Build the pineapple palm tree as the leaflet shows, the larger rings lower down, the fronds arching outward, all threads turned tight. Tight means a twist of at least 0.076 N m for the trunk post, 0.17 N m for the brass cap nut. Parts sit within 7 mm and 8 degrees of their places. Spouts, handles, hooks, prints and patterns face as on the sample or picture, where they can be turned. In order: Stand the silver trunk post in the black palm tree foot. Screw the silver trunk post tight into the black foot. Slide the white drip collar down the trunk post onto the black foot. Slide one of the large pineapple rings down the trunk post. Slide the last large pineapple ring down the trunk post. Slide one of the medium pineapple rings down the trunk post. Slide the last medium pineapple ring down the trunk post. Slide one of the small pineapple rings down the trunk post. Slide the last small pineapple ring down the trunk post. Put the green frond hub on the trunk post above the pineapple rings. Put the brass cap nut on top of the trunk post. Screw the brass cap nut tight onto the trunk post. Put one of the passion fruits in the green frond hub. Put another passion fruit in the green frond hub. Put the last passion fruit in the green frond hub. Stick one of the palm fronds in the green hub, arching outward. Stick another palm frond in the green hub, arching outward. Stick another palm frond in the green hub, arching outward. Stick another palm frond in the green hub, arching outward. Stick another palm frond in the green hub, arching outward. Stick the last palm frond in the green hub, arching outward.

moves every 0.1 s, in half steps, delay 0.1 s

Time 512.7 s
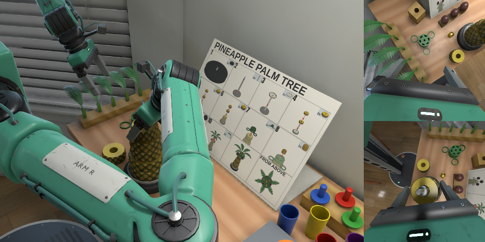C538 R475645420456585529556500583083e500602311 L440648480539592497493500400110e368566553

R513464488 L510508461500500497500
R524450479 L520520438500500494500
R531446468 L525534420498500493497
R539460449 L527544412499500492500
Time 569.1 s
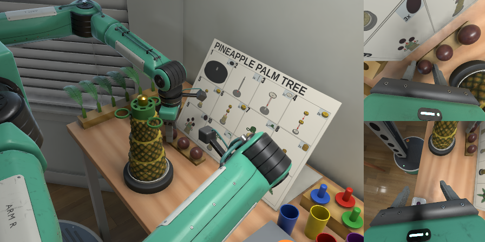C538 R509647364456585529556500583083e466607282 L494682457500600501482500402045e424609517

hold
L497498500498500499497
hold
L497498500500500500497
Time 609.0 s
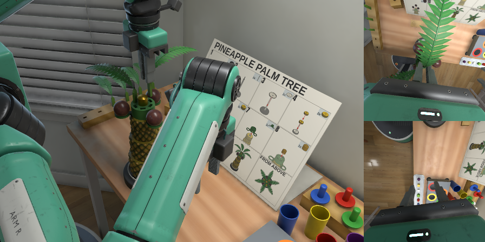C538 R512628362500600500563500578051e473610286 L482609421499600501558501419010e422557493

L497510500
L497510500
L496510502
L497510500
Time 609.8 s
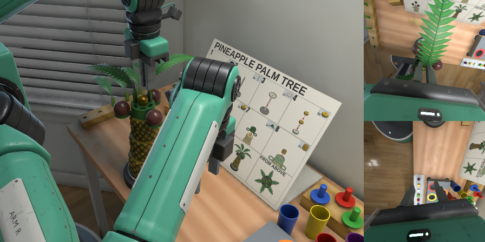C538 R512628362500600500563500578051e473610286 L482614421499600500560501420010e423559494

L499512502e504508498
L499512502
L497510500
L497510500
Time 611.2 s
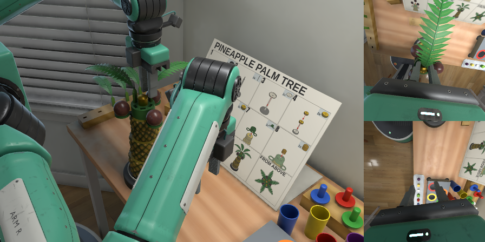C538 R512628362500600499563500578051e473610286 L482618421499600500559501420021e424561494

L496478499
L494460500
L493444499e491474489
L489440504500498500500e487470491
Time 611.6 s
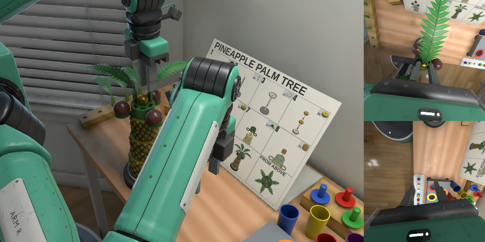C538 R512628362500600500563500578051e473610286 L482613421498600500559501420021e423560494

L480456520500492500500
L472482544500486500500
L463512566499476502500e472496563
L456534578499466502500e464500575
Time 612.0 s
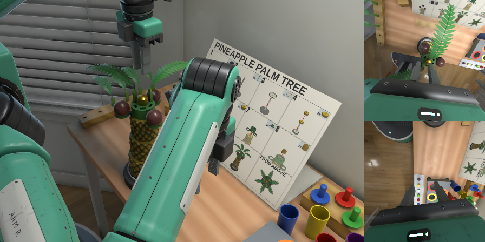C538 R512628362500600500563500578051e473610286 L478606427499600499566500424021e419555498

L451546580499458502500e461504578
L454554577499452502500e459508574
L458560575499448502500e459508568
L459564574499446502500e457510564
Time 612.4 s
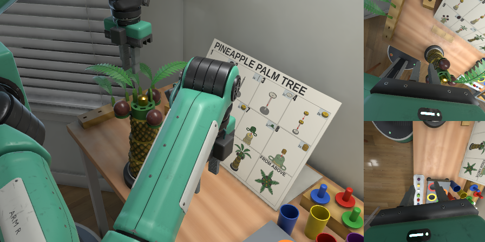C538 R512628362500600500563500578051e473610286 L468617444498600498587500450021e409555515

L458564572499444502500e456510560
L458566572499442502500e457512555
L461566572497440500500e457512552
L462568571497442500500e455512548
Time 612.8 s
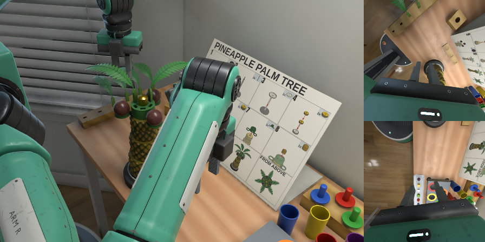C538 R512628362500600500563500578051e473610286 L460631460499600496600501492021e399557529

L461568569497444500500e456514544
L461568569500446500500e457516542
L462566571500450500500e459520541
L462564571498454499500e456518538
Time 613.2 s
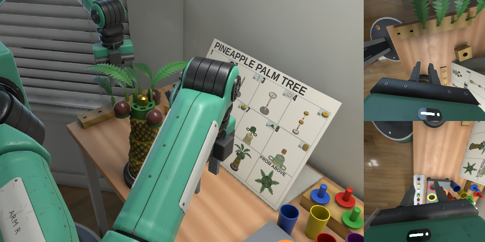C538 R512628362500600500563500578051e473610286 L452647476501600495594500533021e389560539

L462560568498462499500
L464552562500470500500
L472538550500478500500
L480522535500486500500
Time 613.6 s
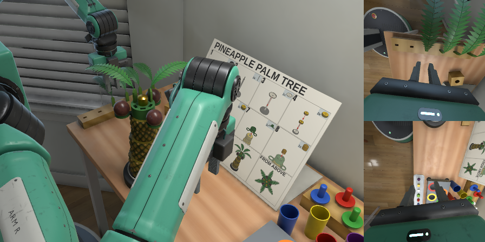C538 R512628362500600500563500578051e473610286 L445659490503600495582500557021e379564548

L489510519
hold
L497498500500500500500
hold
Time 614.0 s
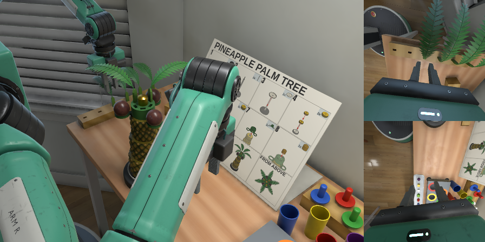C538 R512628362500600500563500578051e472610286 L443662494503600495579500561021e376566550

L497500500
L497512500e508502497
L498526499
L500536500
L497542500
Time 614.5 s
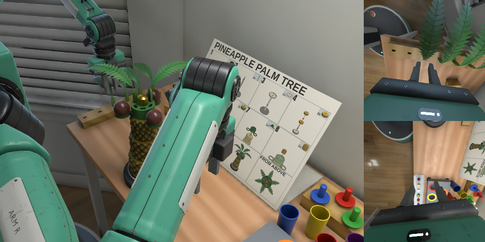C538 R512628362500600499563500578051e473610286 L443665494503600495579500561021e377567550

L497536500
L497526500500500500479
hold
L497502500
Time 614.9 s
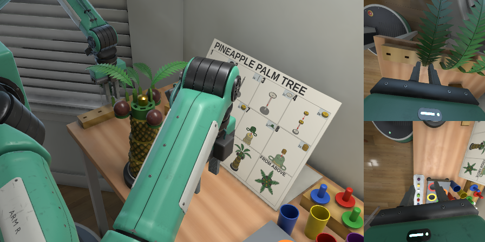C538 R512628362500600499563500578051e473610286 L443672494503600495579501561015e380572550

hold
hold
Le495526512
Le485556527
Le481572531
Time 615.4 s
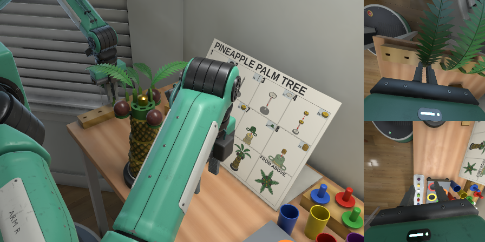C538 R512628362500600500563500578051e473610286 L443673494503600495579500561010e379574551

Le486578525
Le486582522
L499500502e483578520
Le484578515
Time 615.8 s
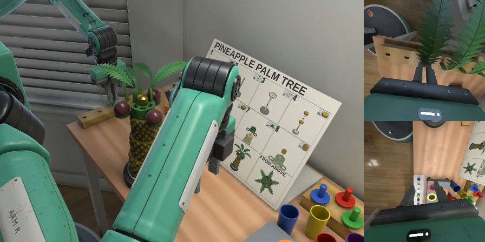C538 R512628362500600500563500578051e472610286 L443673494503600495580501561010e376590557

L499500502501500498500e489578509
Le490578505
L497496500e489568504
L496480502e494528500
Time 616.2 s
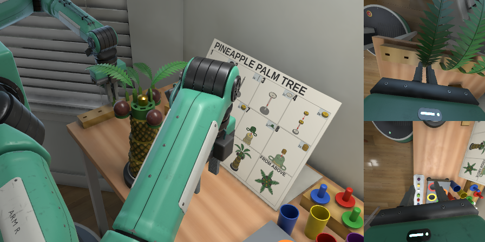C538 R512628362500600500563500578051e472610286 L443673494503600495580500561010e373606559

L496462502500498500500
L497450500
L498442496500494500500
L503430484500480500500
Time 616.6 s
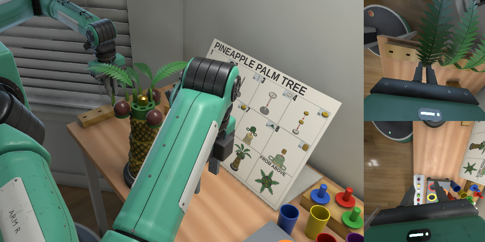C538 R512628362500600500563500578051e472610286 L443666494504600495579500561010e372607560

L509418471500466500500
L516410461500454500500
L518408455500446500500e549430471
L519410451500440503500e547414467
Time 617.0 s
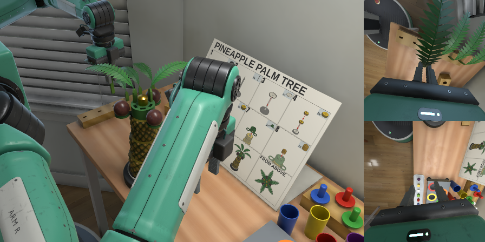C538 R512628362500600499563500578051e472610286 L445649488505600497562500578010e378598557

L521416449500436503500e550422461
L522424448500434500500e551438457
L521430446500434500500e547442456
L522434445499434502500e542440452
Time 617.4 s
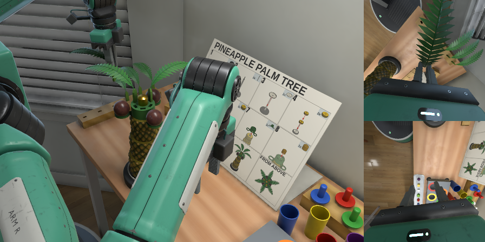C538 R512628362500600499563500578051e472610286 L451631477504600500520499598010e388581549

L523438443499432502500
L523442443499432502500
L525446442497434500500
L526452440498434499500
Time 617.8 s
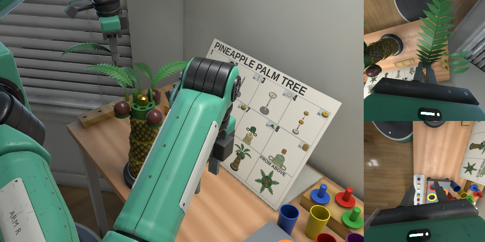C538 R512628362500600499563500578051e473611286 L456617465502600502469499595010e397568538

L526458437500434500500e534448434
L528462432499434502500e535452430
L532464427497434500500e535456424
L539466425497434500500
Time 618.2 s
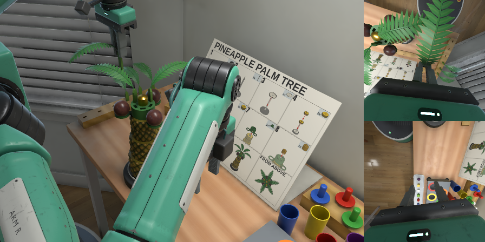C538 R512628362500600499563500578051e473610286 L463608451500600503427499569010e405557523

L546466423498432499500
L550468422498434499500
L548474417497438497500
L535484411497446497500e528482405
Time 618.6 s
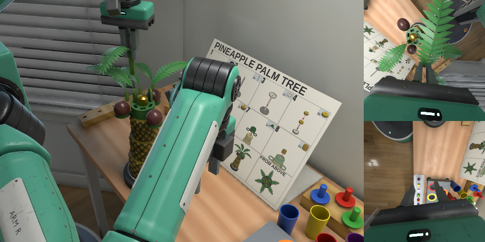C538 R512628362500600499563500578051e473610286 L473601434499600502403499525010e412550504

L520498414498458499500
L507520437498472499500
L500536463498486499500
L496540486
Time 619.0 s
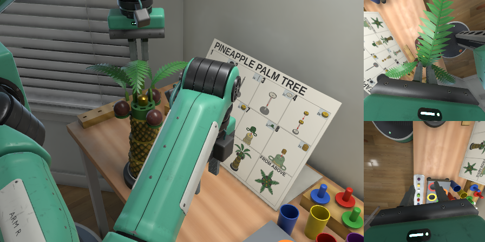C538 R512628361500600500563500578051e473610286 L479601416499600501400499492010e418547487

L497536497
L496520502
hold
hold
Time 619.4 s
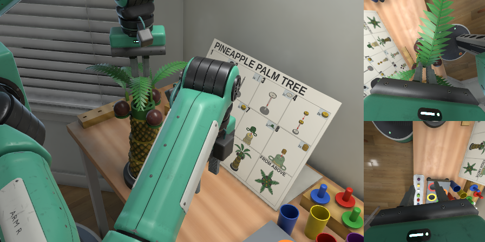C538 R512628362500600499563500578051e473610286 L479609414499600500400499490010e419550487

L497496500
L497498500500498500500
L497504500
L497508500500500500500
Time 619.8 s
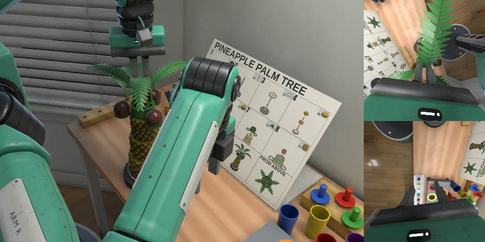C538 R512628362500600500563500578051e473610286 L479609414499600500401499490010e419550487

L497510500
L496510499
L496510499
L497510500
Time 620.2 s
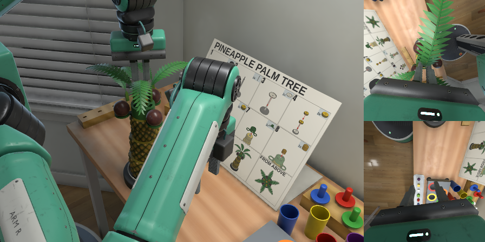C538 R512628362500600499563500578051e473610286 L479611414499600501401499490010e420551487

L496510502
L494508500e502500494
L497510500
L497510500
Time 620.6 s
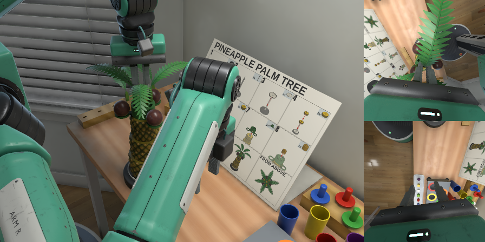C538 R512628362500600499563500578051e473610286 L479613414499600500401499490010e420552487

L497512500
L497512500
L497512500
L497512500
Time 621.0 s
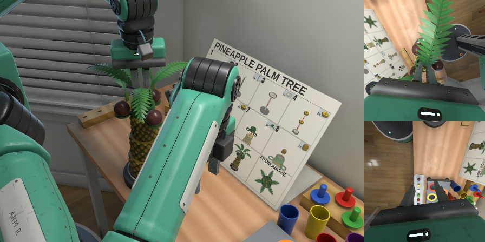C538 R512628362500600499563500578051e473610286 L479616414499600500401499490010e421552487

L497512500
L497512500
L497510500
L497506500
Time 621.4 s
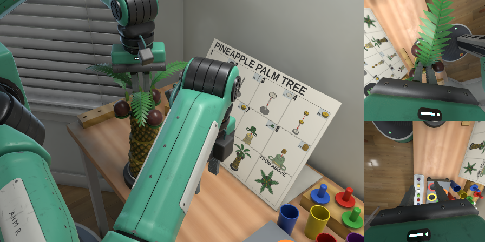C538 R512628362500600499563500578051e473610286 L479618414499600500401499490010e421553488

hold
hold
L497502500
L497498500500500500511
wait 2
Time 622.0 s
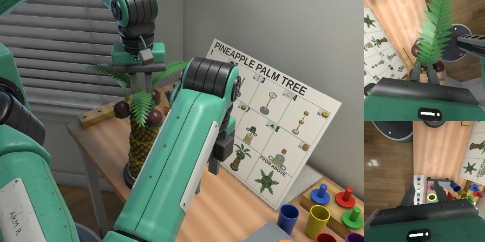C538 R512629362500600499563500578051e473610286 L479618414499600500401499490021e421553488

hold
L496494502
L496478502
L497458503
L496442507
